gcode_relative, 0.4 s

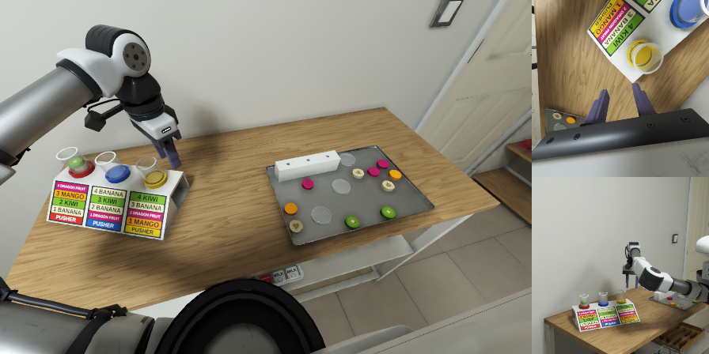R 650 105 166, 1 1 -100, 83 55 1, 41. Base. Head -15 49. Camera 245 -21 507, 63 -17 -75, -26 -97 0

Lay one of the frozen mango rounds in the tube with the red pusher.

G91 G1 X-35.6 Y-83.0 Z-25.4 A0.1 B-0.1 C-3.0 S41.4
